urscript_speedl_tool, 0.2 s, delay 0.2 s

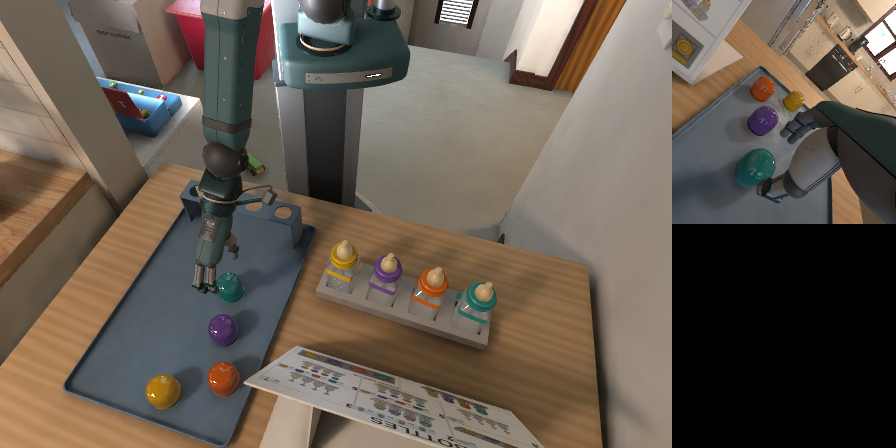R -215 718 417, 0 100 0, -37 0 -93, 68, tips 15 6 124, 21 89 126, 4 88 125. Base. Camera 812, 1 80 60, 100 -2 0

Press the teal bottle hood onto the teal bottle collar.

speedl(in_tool([-0.002, 0.003, 0.118, 0.00, 0.00, 0.00]), a=5)
rq_move(75)
set_thumb([0.000, 0.000, 0.000])
set_index([0.000, 0.000, 0.000])
set_middle([0.000, 0.000, 0.000])
set_base([0.000, 0.000, 0.00])
